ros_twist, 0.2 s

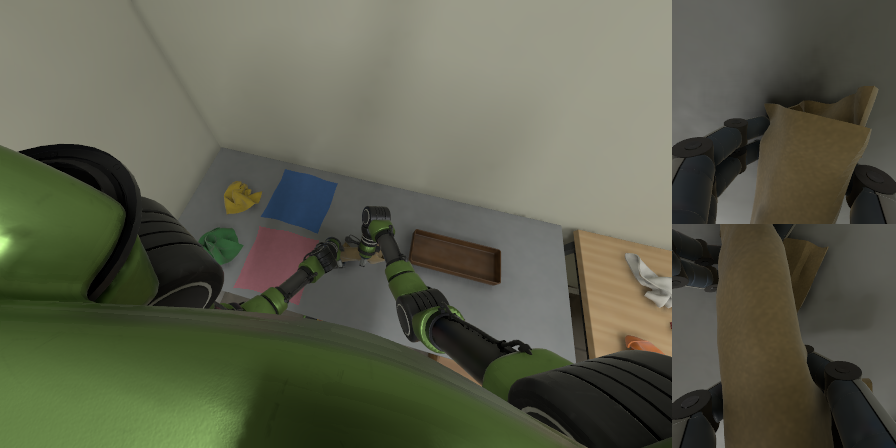R 404 -1 871, 4 0 -100, 100 3 4, 0, tips 0 -15 142, 12 -3 145, -12 -3 143. L 377 90 822, 8 -26 -96, 96 29 0, 21, tips 0 17 145, 12 -20 147, -12 -21 148. Base. Head 18 66. Camera 90 19 1824, 39 13 -91, 30 -95 0

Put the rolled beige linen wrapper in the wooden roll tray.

right_twist: {linear: {x: -0.002, y: -0.005, z: -0.008}, angular: {x: 0.05, y: 0.02, z: 0.01}}
right_gripper: {position: 0.000}
right_thumb: {thumb_x: 0.000, thumb_y: 0.000, thumb_z: 0.000}
right_index: {index_x: 0.000, index_y: 0.000, index_z: 0.000}
right_middle: {middle_x: 0.000, middle_y: 0.000, middle_z: 0.000}
left_twist: {linear: {x: -0.001, y: 0.003, z: 0.013}, angular: {x: 0.06, y: 0.00, z: -0.01}}
left_gripper: {position: 0.006}
left_thumb: {thumb_x: 0.000, thumb_y: 0.000, thumb_z: 0.000}
left_index: {index_x: 0.000, index_y: 0.000, index_z: 0.000}
left_middle: {middle_x: 0.000, middle_y: 0.000, middle_z: 0.000}
cmd_vel: {linear: {x: 0.000, y: 0.000}, angular: {z: 0.00}}
head: {pan: 0.00, tilt: 0.00}
